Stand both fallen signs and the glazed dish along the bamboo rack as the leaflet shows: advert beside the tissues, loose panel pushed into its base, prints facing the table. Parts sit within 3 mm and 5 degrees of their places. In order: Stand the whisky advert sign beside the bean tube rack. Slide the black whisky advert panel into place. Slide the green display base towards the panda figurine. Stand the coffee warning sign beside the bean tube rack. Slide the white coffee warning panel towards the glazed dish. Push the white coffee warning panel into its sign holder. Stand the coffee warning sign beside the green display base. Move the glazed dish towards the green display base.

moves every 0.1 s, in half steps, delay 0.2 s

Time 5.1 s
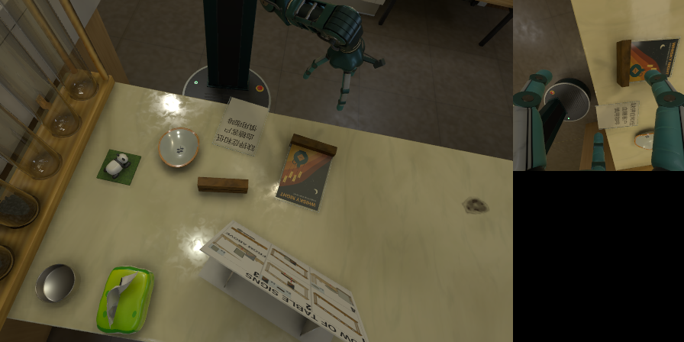C566 R576670399503600496421500439148t500416653i573542653m427542653e529633445

hold
B504500498
B515500492
B531500484
B544499477
R496506486 B554499472
B559498470
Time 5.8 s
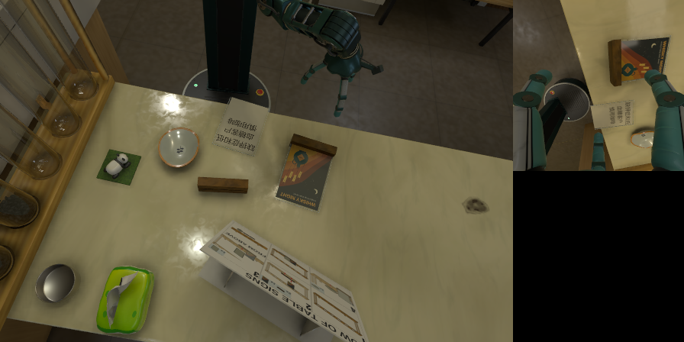C566 R569669382503600495418500443148t500416653i573542653m427542653e525633433

B560498470
B555499473
B546499479
B533499483
R503498506 B518500490
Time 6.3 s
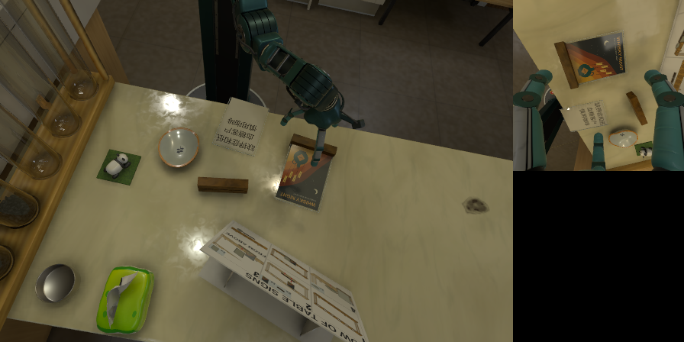C566 R551670346503600496413500451148t500416653i573542653m427542653e512633401

hold
hold
hold
hold
hold
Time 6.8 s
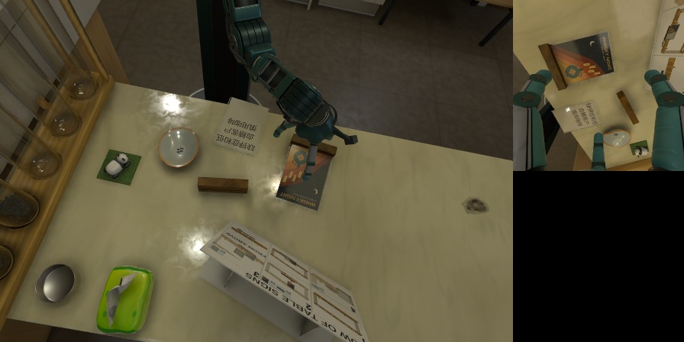C566 R550669344502600495412500452148t500416653i573542653m427542653e510633396

hold
hold
hold
R508504493488488501500t500503500i498499500m502499500
R516512479477476501500t500508500i493496500m507496500
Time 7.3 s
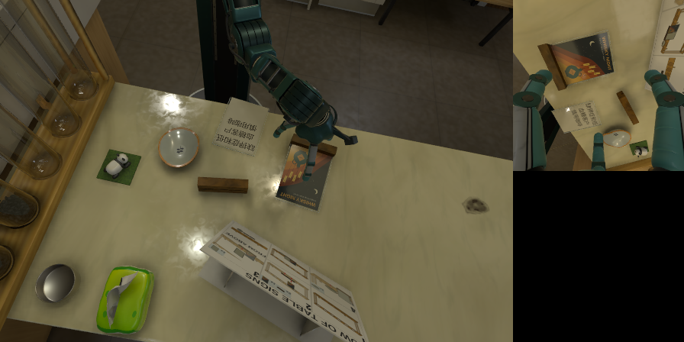C566 R550670343503600495412500452148t500416653i573542653m427542653e510633396

R525518470466464500500t500512500i490494500m510494500
R530518469459456501500t500510500i491495500m509495500
R536516471458450502500t500507500i491495500m509495500
R538512475460450503500t500505500i491495500m509495500
R541508479460448503500t500505500i491495500m509495500
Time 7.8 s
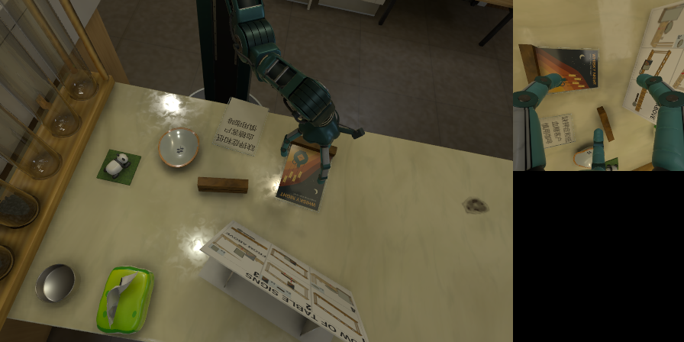C566 R558674335510593464436478426120t500431653i559534653m441534653e514635399

R541508483461446504500t500506500i491495500m509495500
R542506489463446505500t500507500i490495500m509495500
R544504494464446508500t500508500i490494500m510494500
R545504501466446509500t500508500i490494500m510494500
R545504506468444510500t500508500i490494500m510494500
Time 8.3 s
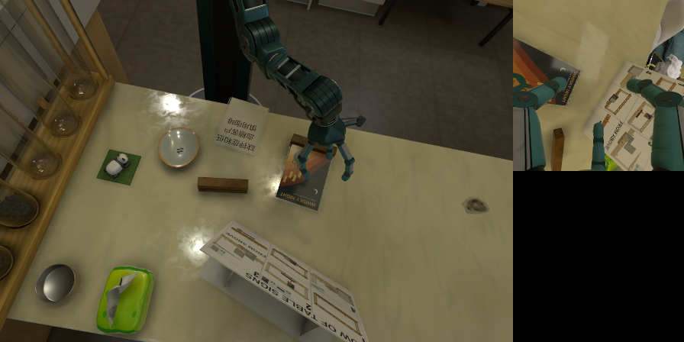C566 R568675331527579445473451417094t500440653i546526653m454527653e517638404

R544504510469444511500t500508500i496497500m504497500
R542506515471444512500t500508500i496498500m504498500
R541510522471442512500t500511500
R540512526472442514500t500508499i487493497m513493497
R538512531474442515500t500501500i499499500m501499500
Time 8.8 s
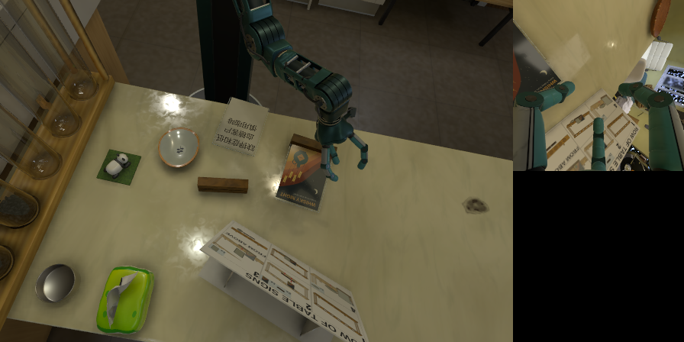C566 R581677335551566445524428435068t500456653i536521653m464521653e520641408

R533514536475442516500t500504499i497499499m503498499
R529518538477442517500t500501500i505503501m495503501
R528518542479442518500
R522522544480442521500
R517524545482442522500
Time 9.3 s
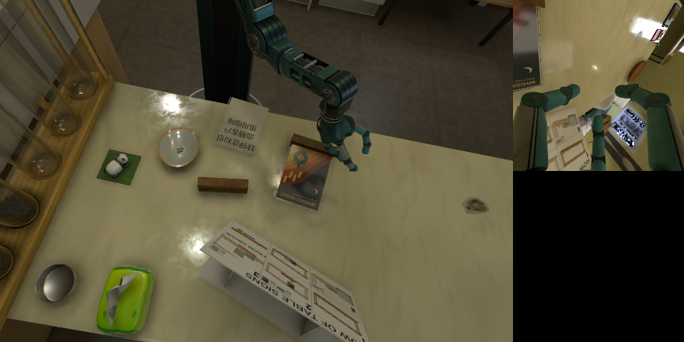C566 R590681346566565463561424475065t500459652i535520652m465520652e522643413

R512526545483442523500
R507526547482442525500
R501528546484442526500
R496528546486442526500
R490530544486442526500
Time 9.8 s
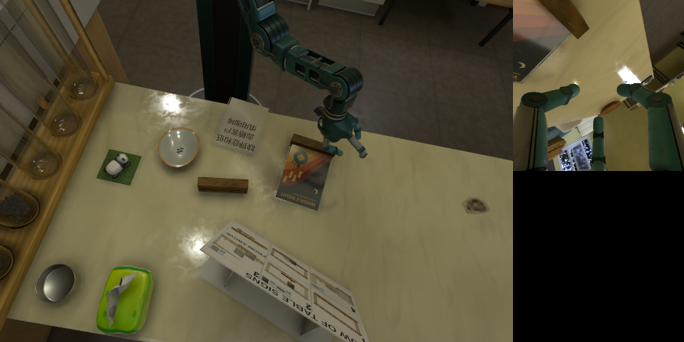C566 R592689358564576488576440524066t500459652i535520653m464521653e524646418

R484530543487442529500
R479528539488444530500
R476526537490444531500
R469526533491444534500
R466522530491446534500
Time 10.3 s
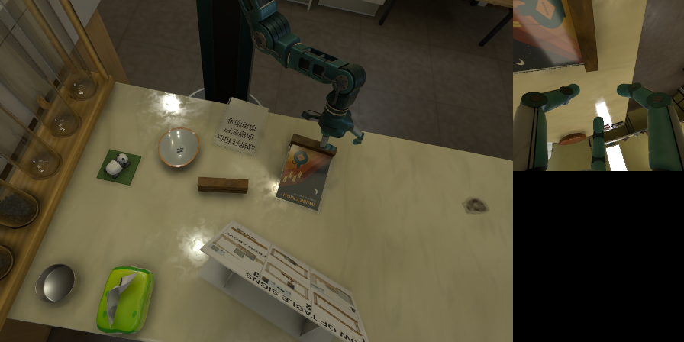C566 R587696369545589506567462564066t500459652i535520653m464521653e526648422

R464520526491446534500
R461518522493448535500
R464512517494456533500
R472506510496466525500
R484504505497480514500
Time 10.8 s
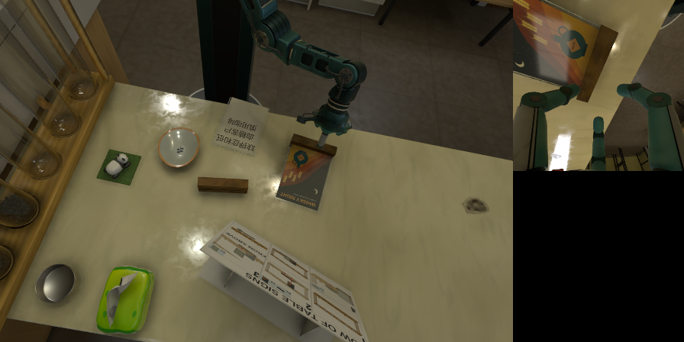C566 R576701375511599512537484592066t500459652i535520653m464521653e527650426

hold
hold
hold
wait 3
R499540497
R500578496501500498500
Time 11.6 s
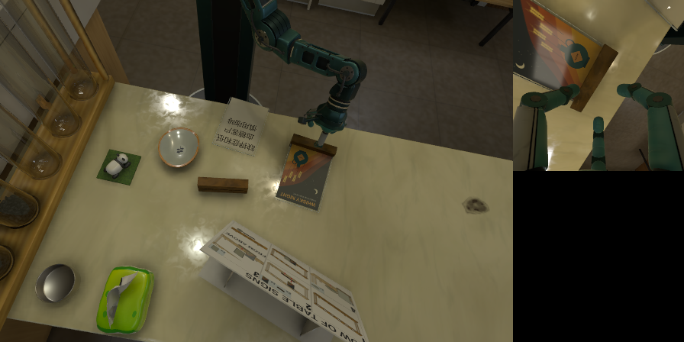C566 R574702376503599512530488595066t500459652i535520653m464521653e527650427

R499582497
R501560498
R500532500
hold
hold
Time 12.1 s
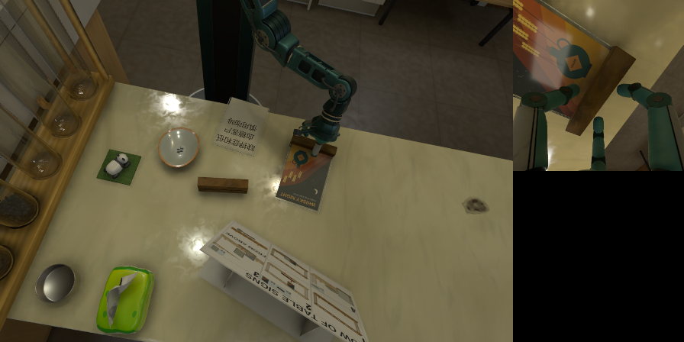C566 R574718375504599512530487595066t500459652i535520653m464521653e527650427

Rt500503500i497499500m503499500
Rt500508500i493496500m507496500
Rt500512500i489494500m511494500
Rt500512500i489494500m511494500
Rt500512500i489494500m511494500
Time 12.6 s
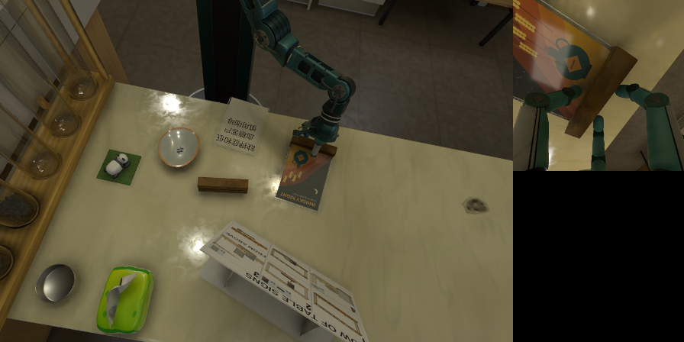C566 R574718375504599512530487595047t500469652i528516653m472516653e526650427

Rt500501499i498499499m502499499
Rt500513494i485491492m515491492
Rt500526487i470483480m530483480
Rt500535481i463479472m537479472
Rt500537479i470482478m530483478
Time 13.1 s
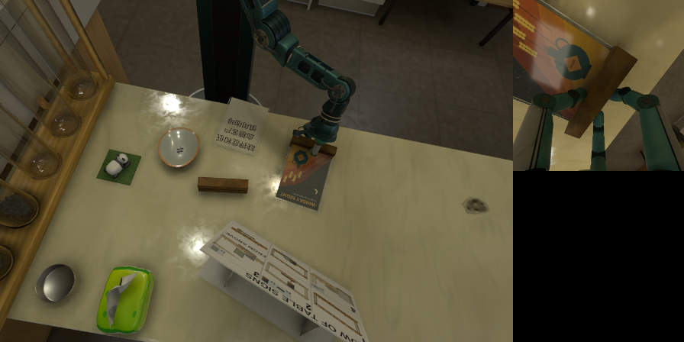C566 R574718375504599512530487595028t500469653i515509648m485509648e526650427

Rt500538480i477486483m523486483
Ri481487485m519487485
Ri482486486m518486486
R498498499i482486486m518486486
R498482499500502500500t500539479i483485486m517485486
R494460499499502502500i483484486m516484486
R472440501496506507500t500540479i484483486m516484486
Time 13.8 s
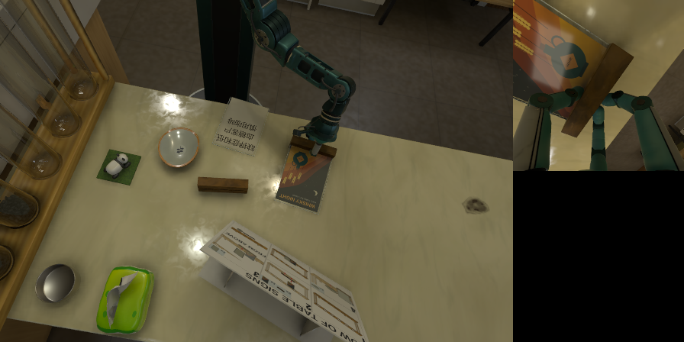C566 R573715375504599512530488594023t500466653i511507647m489507647e526650427

R444428502492514516500i484483486m515483487
R418432501488520523500i485482486m515483486
R402438502485524528500t500540478i486482486m514482487
R395444501484524530500i486482487m513482487
R395444501484524530500i487481487m513482488
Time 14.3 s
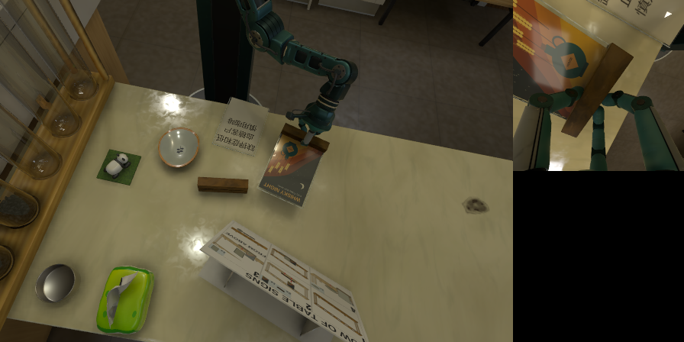C566 R554699375488599503545503589023t500466653i511507647m489507647e521655431

R394446500485526533500i488481488m512481488
R394446500485526533500i488481488m512481488
R394446500483524532500t500541477i489481488m511481488
R394446500483524532500i489480488m510481489
R394446498485526533500i490480489m510480489
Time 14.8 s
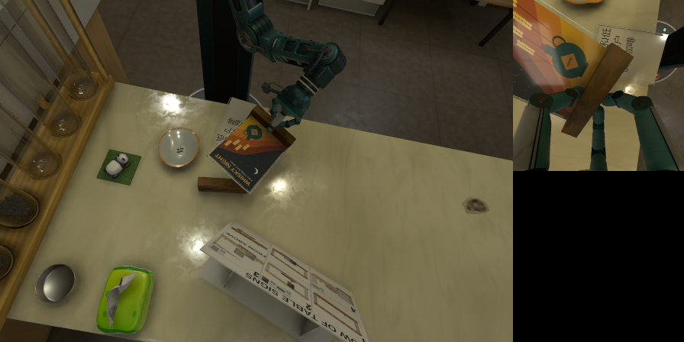C566 R529686375465594495559526577023t500466653i511507647m489507647e514659434

R394446500485526533500i491480489m509480490
R394444498483526532500i492480490m508480490
R394444498482526534500i492479489m507480490
R394446498484524534500t500541476i493479490m507479490
R394446498485524533500i493479490m507479490
